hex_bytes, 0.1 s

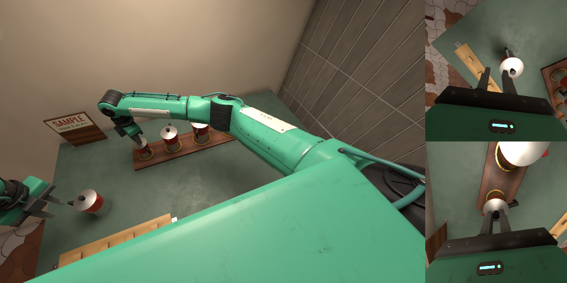R -325 579 409, 0 100 0, 74 0 -67, 16. L -483 528 115, 0 100 1, 34 -1 94, 28. Base. Camera 718, 0 82 57, 100 0 0

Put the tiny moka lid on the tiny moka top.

800800800800800800BFF80280A80A80080080061D800800800
